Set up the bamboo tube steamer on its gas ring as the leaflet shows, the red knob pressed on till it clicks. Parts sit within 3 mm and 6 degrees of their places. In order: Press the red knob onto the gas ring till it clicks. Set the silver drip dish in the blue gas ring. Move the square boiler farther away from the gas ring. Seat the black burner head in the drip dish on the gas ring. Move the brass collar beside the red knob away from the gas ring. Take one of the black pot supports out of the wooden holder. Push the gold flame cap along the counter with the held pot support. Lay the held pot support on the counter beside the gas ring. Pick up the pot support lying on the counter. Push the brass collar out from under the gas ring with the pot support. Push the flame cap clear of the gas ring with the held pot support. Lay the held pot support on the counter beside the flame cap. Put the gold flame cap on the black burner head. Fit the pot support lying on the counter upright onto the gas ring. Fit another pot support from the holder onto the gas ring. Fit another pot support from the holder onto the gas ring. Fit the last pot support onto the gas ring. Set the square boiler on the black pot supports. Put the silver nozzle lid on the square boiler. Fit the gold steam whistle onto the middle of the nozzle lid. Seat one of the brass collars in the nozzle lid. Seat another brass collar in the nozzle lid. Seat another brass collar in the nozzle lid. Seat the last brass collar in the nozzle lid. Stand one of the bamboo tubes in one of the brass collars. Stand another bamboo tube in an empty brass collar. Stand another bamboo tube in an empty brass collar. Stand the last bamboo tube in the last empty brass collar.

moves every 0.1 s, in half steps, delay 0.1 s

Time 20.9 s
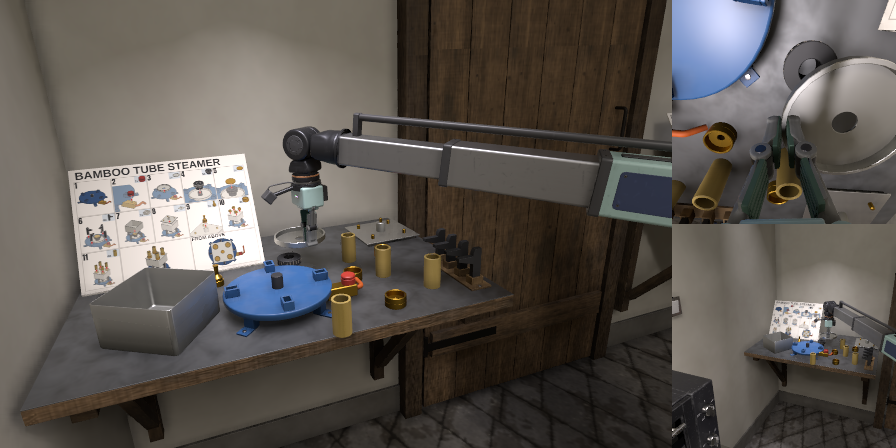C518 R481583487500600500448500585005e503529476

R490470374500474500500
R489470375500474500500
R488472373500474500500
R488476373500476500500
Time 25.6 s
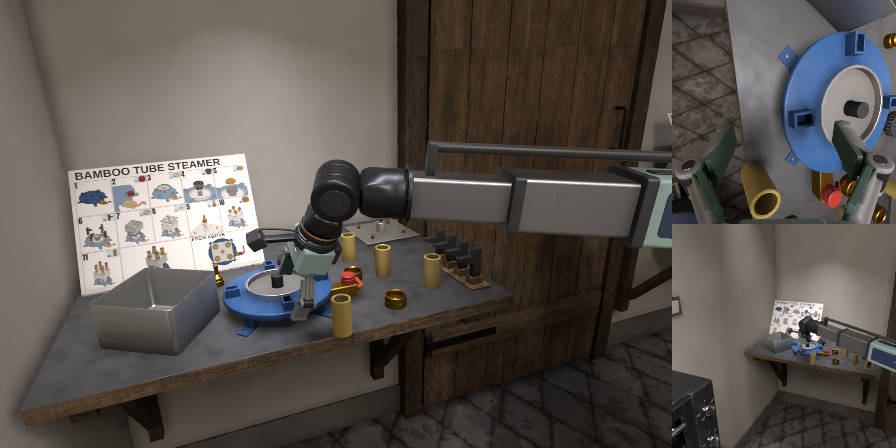C518 R476584420460585533476455586096e524537399

R501520461526532525500
R500526462527532524500
R500532464529530522500
R500540470528530520500
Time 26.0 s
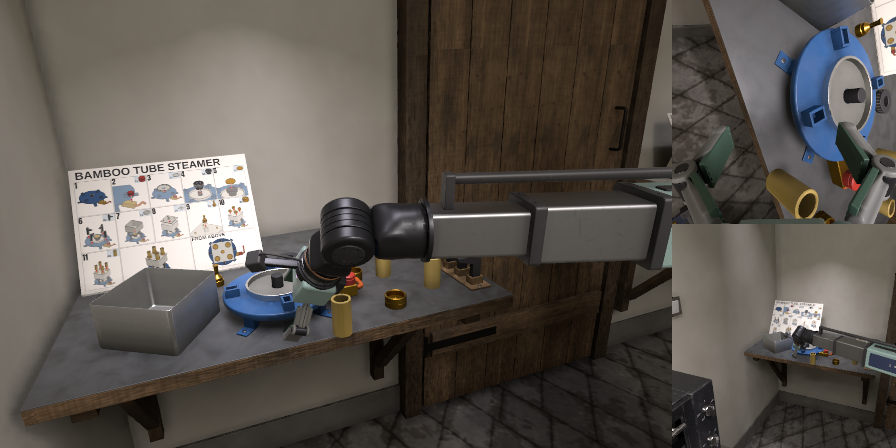C518 R476587412456570556503439579096e526549380

R502548474525528517500
R502552480522524516500
R501552485516516509500
R501548491
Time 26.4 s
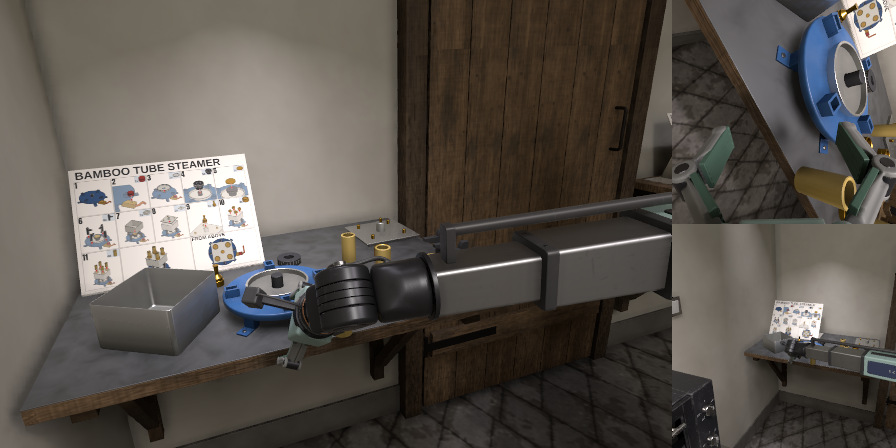C518 R476594408459558571520430569096e524560371

R501536496503504501500
hold
R500508500
hold
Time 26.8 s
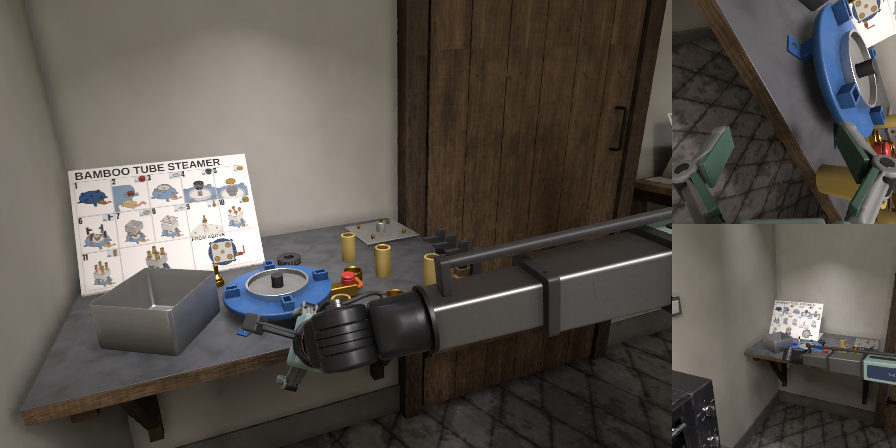C518 R476601407461554574524428565096e523567368

hold
hold
R494502489501504497500
R490502476504510492500
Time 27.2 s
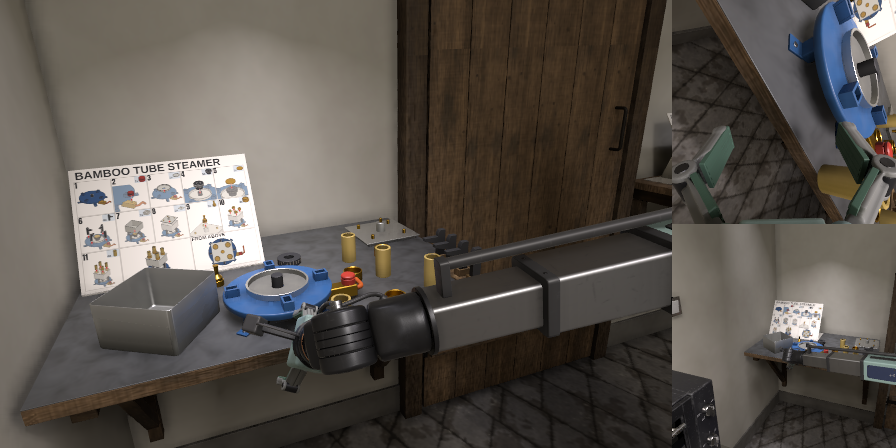C518 R476601407461554574524428565096e523567368

R481506456508518487500
R474508443509524484500
R470510432511528482500
R470510430510530480500
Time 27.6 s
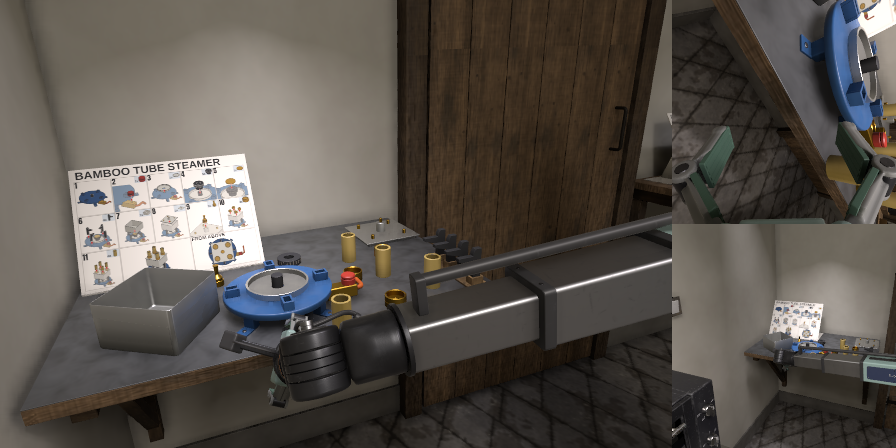C518 R473603400473553580525424559096e515569360

R473508433510526480500
R476506443509524482500
R481504458506518487500
R486504471504512492500
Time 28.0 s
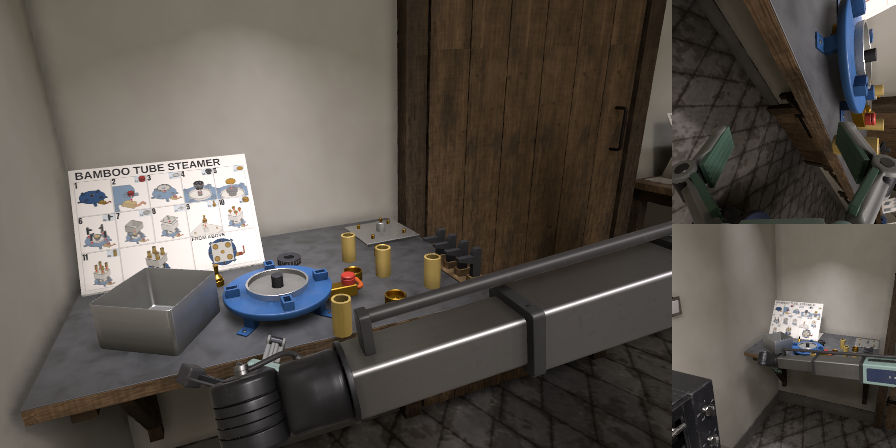C518 R468604389492551586525418551096e498571347

R493502486502506495500
hold
hold
hold
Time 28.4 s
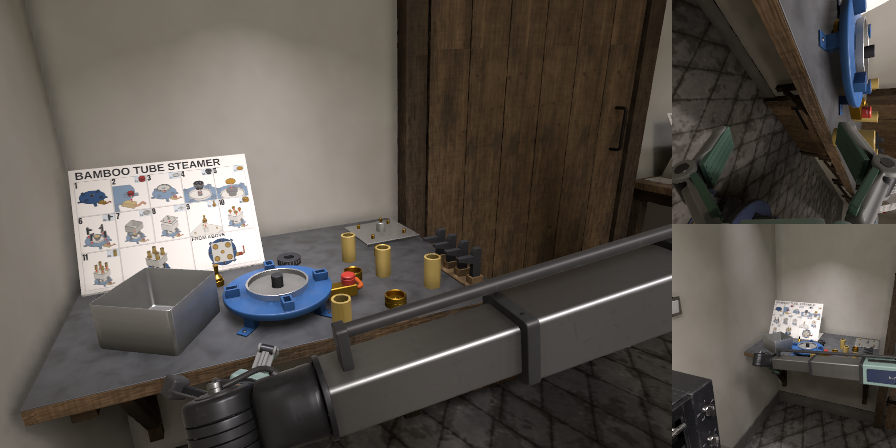C518 R467604386497549587524416549096e493573343

R498482501
R494460502498500501500
R482430508489498504500
R466412518477496506500
R447410529467494509500
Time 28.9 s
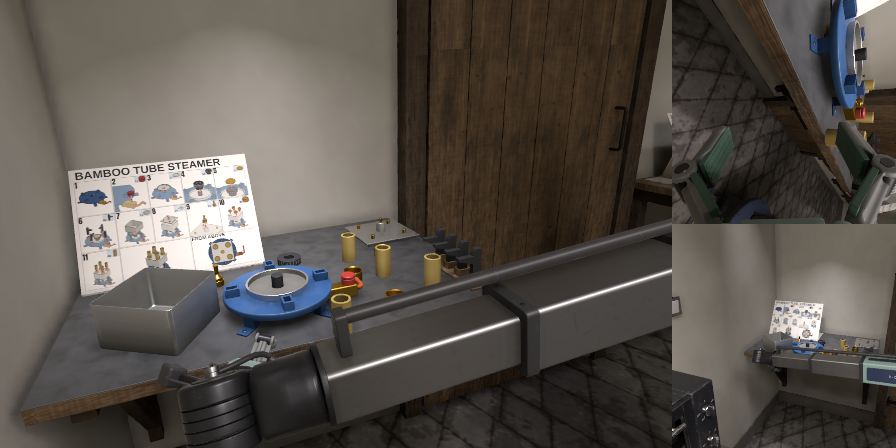C518 R466599386497551586524417550096e492567343

R430420537462494511460
R419436541458492512460
R415450542458492512460
R415462542458492512460
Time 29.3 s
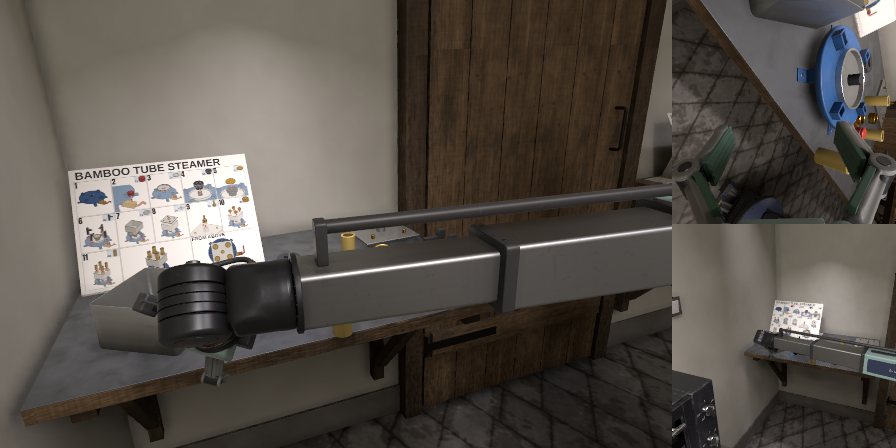C518 R455584392490568573527431568086e485546355

R415468542458492512463
R415470542456492513500
R415470542456492513500
R413470543456492513500
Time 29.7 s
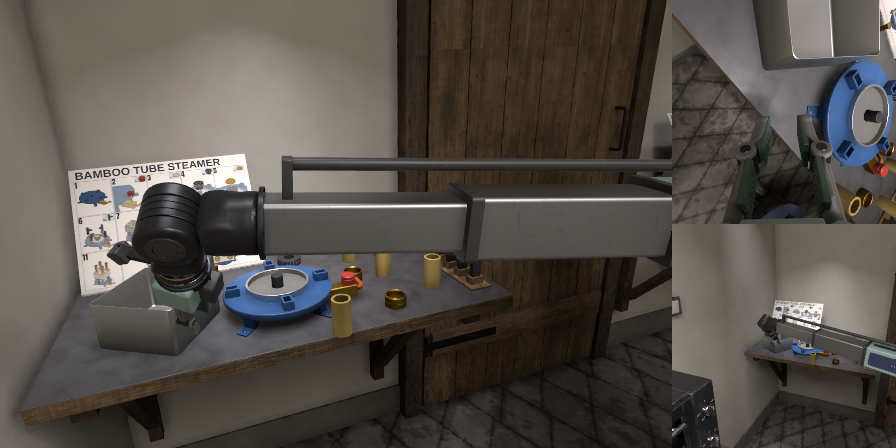C518 R440578399482583552528453584026e475533372

R412470545457492515500
R406470547458492512500
R404472548458492512500
R406480547463492511500
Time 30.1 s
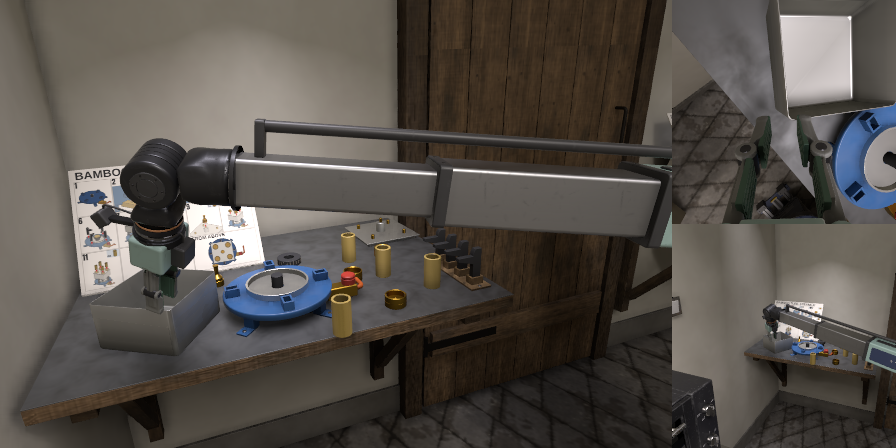C518 R425573407473592528526479594026e465523390

R419494543472494510500
R441508531481496507500
R463518517
R484516508
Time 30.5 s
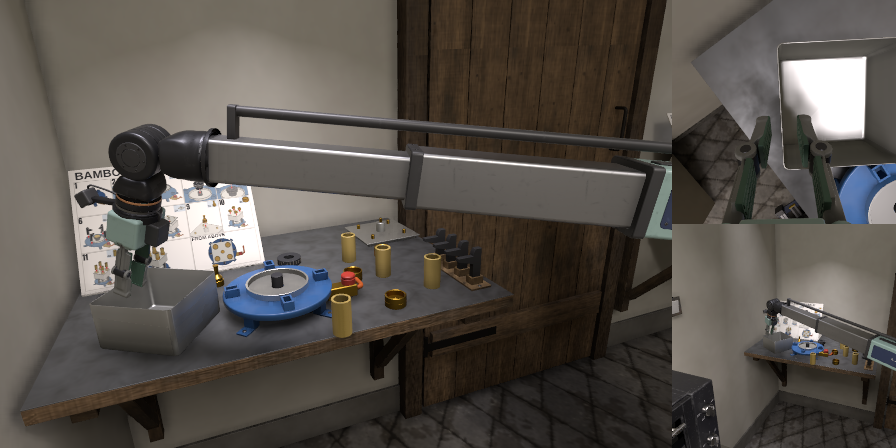C518 R410571414467594509523499597026e453521408

hold
R500502500
hold
hold
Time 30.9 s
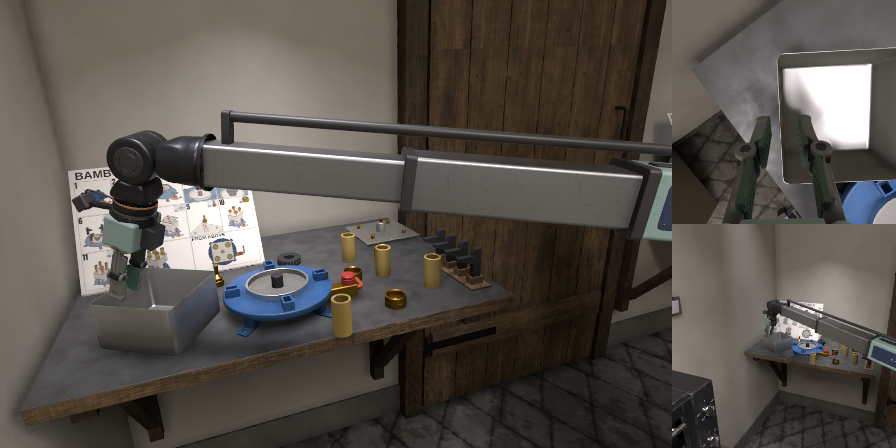C518 R408573415467594508523500597026e452522408

R503512497498498501500
R506526492
R506540492
R502548495
R502550499
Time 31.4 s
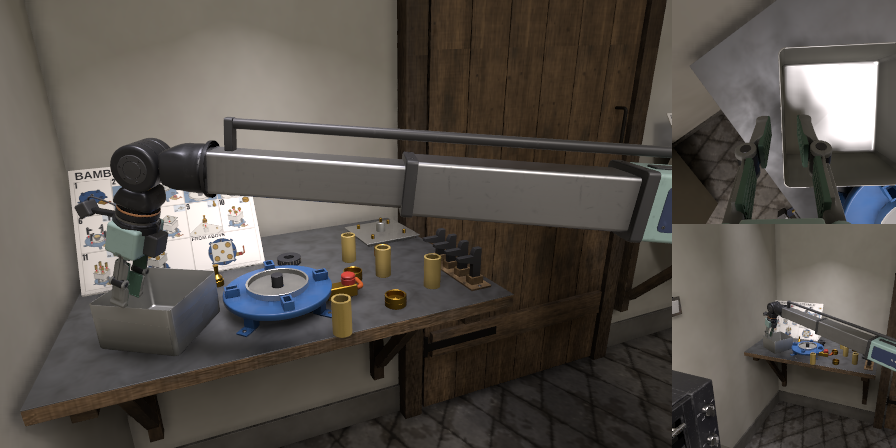C518 R409578414467594507522500598026e453527408

R500550500
R500540500
R500528500
R500516500
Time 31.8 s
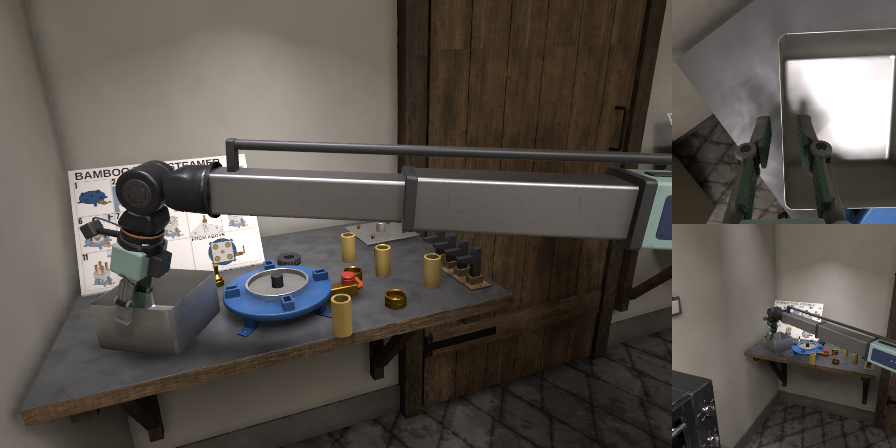C518 R409585414467594507522500598026e453533408

hold
hold
R500500500500500500474
hold
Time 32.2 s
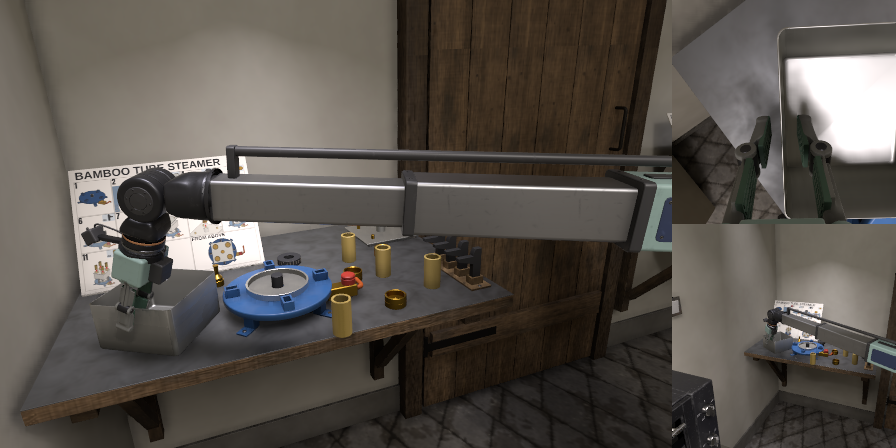C518 R409587414467594507522500598026e453535408

hold
hold
hold
hold
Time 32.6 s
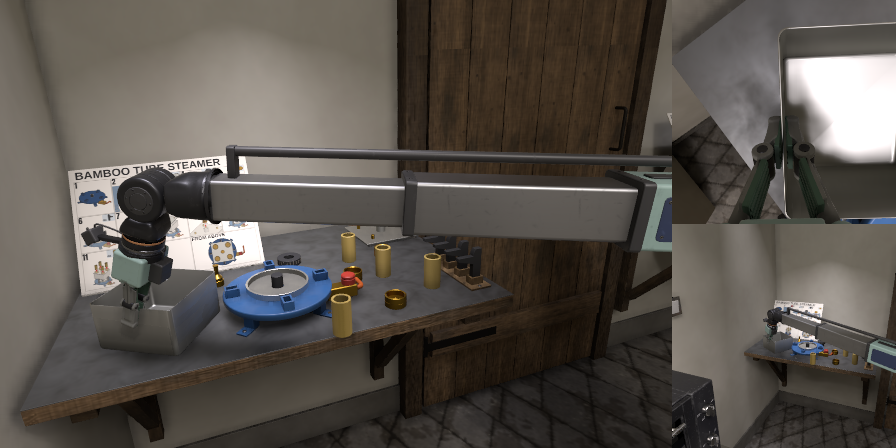C518 R409587414467594507522500598002e453535408

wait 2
R500482500
R500462500
R500438500
R498428501503498501500
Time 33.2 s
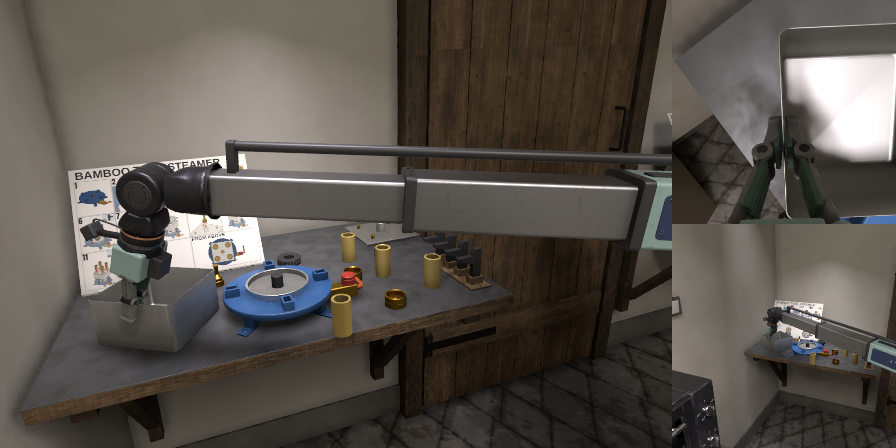C518 R409582414467594506522501597003e453530408

R489438498503488501500
R479460495503476501500
R470484493502464499500
R468500494502460499500
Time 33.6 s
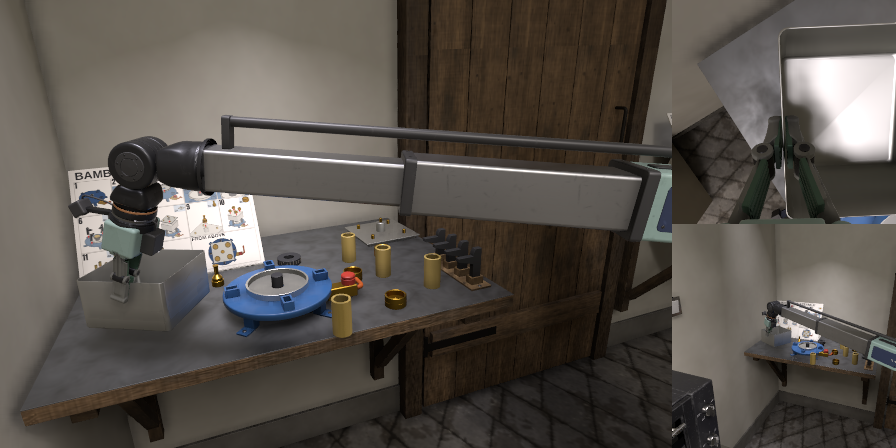C518 R406575413466594503510501599003e451524409

R471512495502458499500
R475518494503456501500
R479524495503458501500
R484528495503460501500
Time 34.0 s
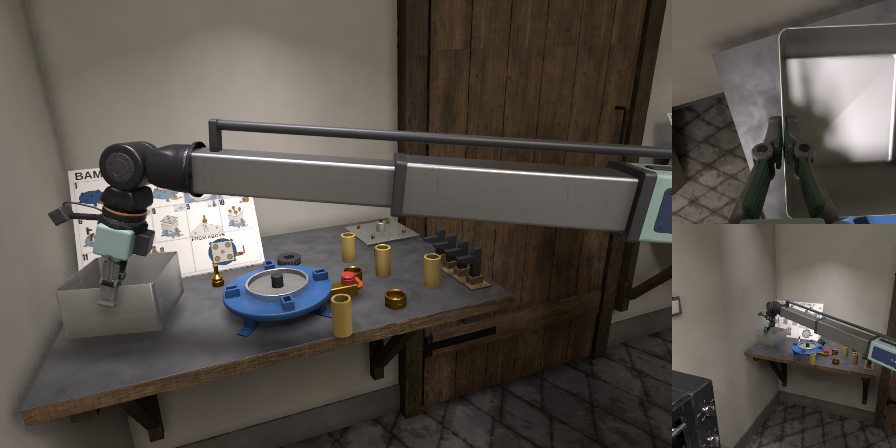C518 R401577412466594494484500599003e446526413

R489534498502468499500
R494540500502476499500
R498538501
R500534500
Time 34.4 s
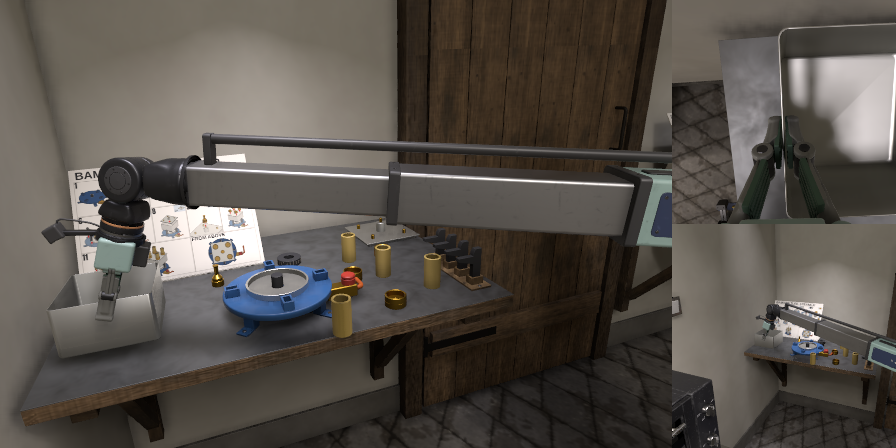C518 R400583412468594489469501595003e443531415

R500520500
R500510500503500501500
hold
hold
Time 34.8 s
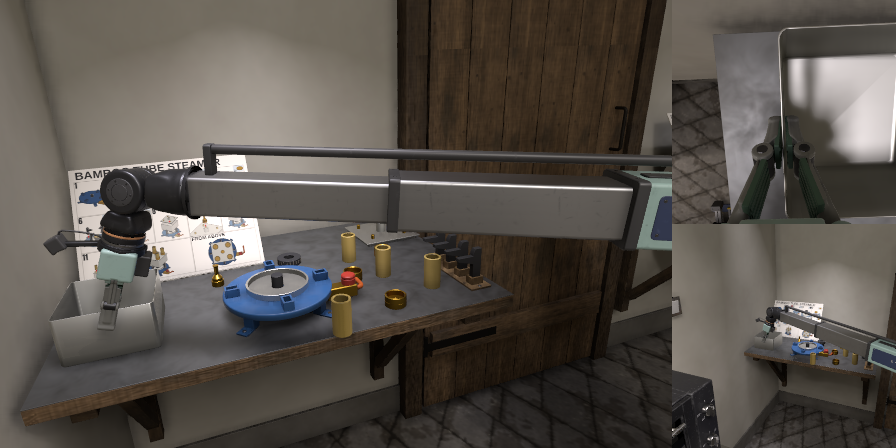C518 R400587412467594490468499595002e443535415

hold
R500502500498500501513
hold
hold
R500500500
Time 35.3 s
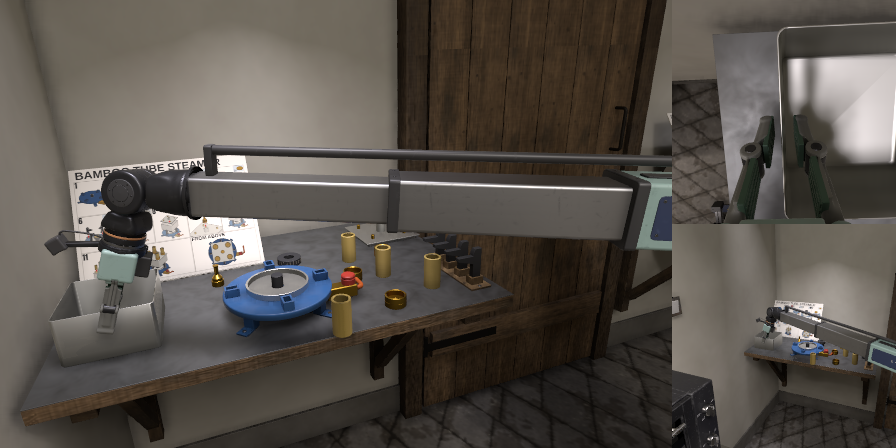C518 R400587412467594489468500595019e443535415

R500488500
R500470500
R503448501
R504430505
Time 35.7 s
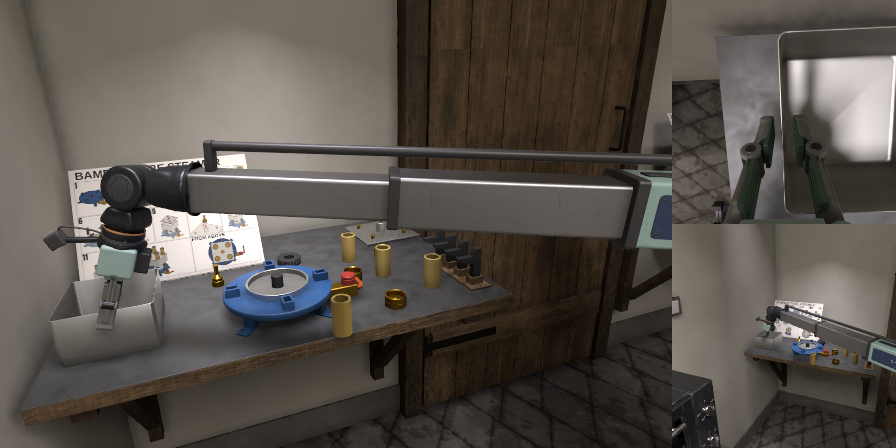C518 R400583412467594489468500595019e443531415

R519432525501496497500
R545446556502492495500
R569472584503488490500
R583492598503484490500
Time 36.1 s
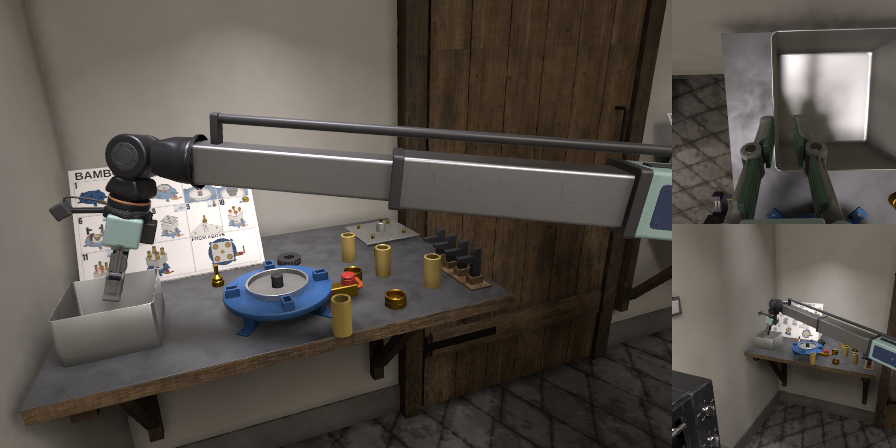C518 R404574418469595489465500594019e445523419

R586506603504482488500
R587516605504480488500
R586518608506480487540
R586518608508478487540
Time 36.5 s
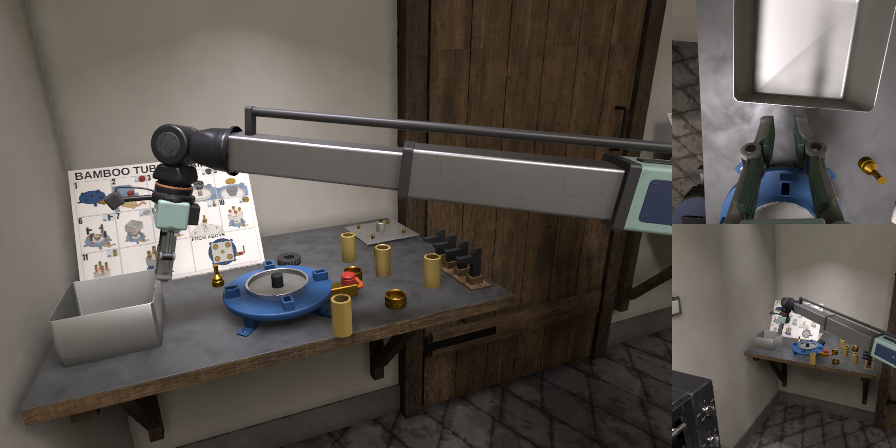C518 R419575435477597488455500589019e455522435

R585518606508478487540
R587518605508476487540
R587518605508478487539
R588518607510478486500
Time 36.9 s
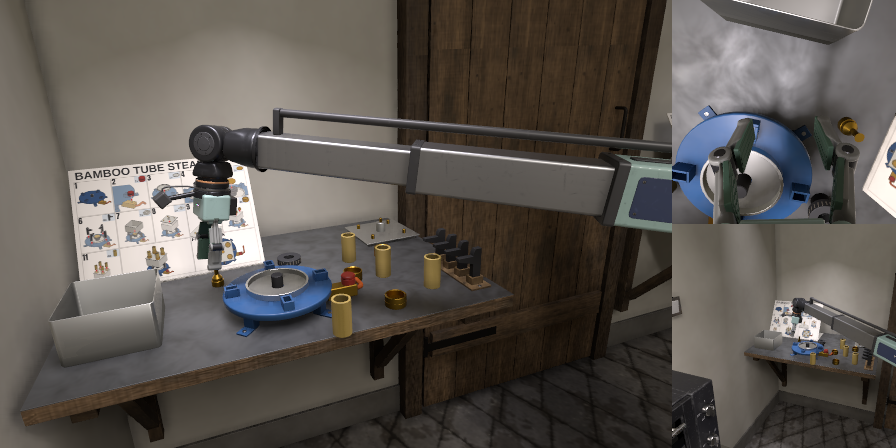C518 R436578456487599490442500582063e467525454

R586518608511478488500
R585518606511478488500
R585518606509480489500
R585520606509482490500
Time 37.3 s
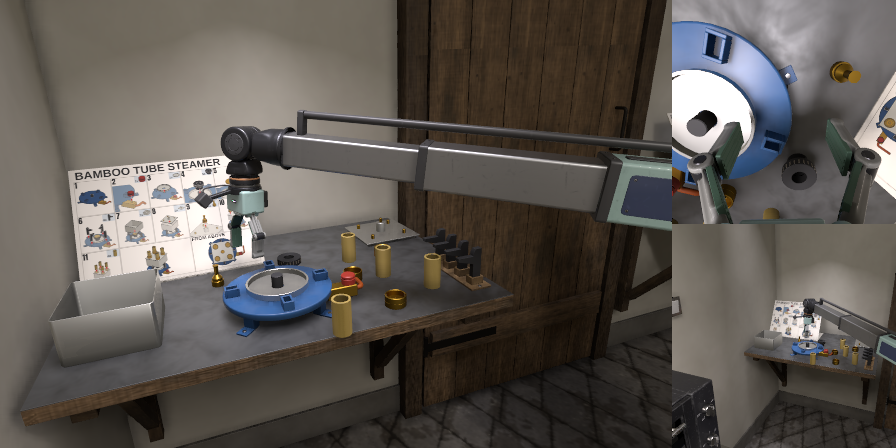C518 R449581473494600495433500574080e475526465

R581520599507484491500
R570522588508486493500
R555522568506490494500
R537524546
